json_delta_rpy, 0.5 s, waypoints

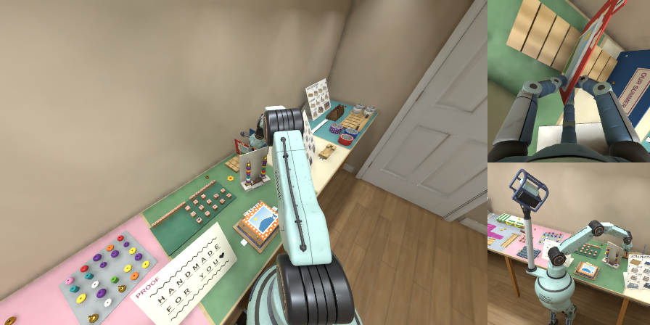R 542 -468 116, 38 -7 -92, 1 -100 8, 6, tips 0 -12 147, 8 6 147, -8 6 146. Base. Camera 28 149 741, 51 -54 -67, -73 -69 0

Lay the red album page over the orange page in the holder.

{"arm": {"position": {"x": 0.1, "y": -7.4, "z": 190.9}, "rotation": {"roll": 2.3, "pitch": -2.2, "yaw": 1.5}, "grip": 0.00, "thumb": {"thumb_x": 0.0, "thumb_y": 3.8, "thumb_z": -1.8}, "index": {"index_x": -1.1, "index_y": -2.8, "index_z": -1.0}, "middle": {"middle_x": 1.2, "middle_y": -1.9, "middle_z": -1.1}}}
